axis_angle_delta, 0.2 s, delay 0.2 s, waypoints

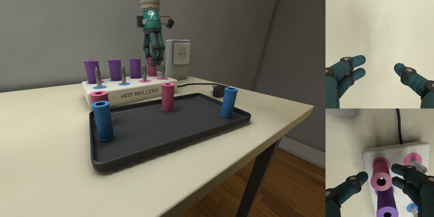R 637 -307 898, 0 -1 -100, -100 9 0, 37, tips 0 -27 146, 12 26 147, -12 26 147. L 454 269 950, 0 -2 -100, 100 0 0, 46, tips 0 32 146, 12 -31 147, -12 -31 147. Base. Head -33 24. Camera 173 -50 944, 77 -50 -41, -55 -84 0

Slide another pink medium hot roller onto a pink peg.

right position: 0.0 0.0 0.5; rotation: -0.09 0.75 0.66 0.1; gripper: 3.7; thumb: 0.0 0.0 0.0; index: 0.0 -0.1 0.0; middle: 0.0 0.0 0.0
left position: 0.0 0.0 -0.1; gripper: 4.6; thumb: 0.0 0.0 0.0; index: 0.0 0.0 0.0; middle: 0.0 0.0 0.0
base: 0.1 0.0 0.0
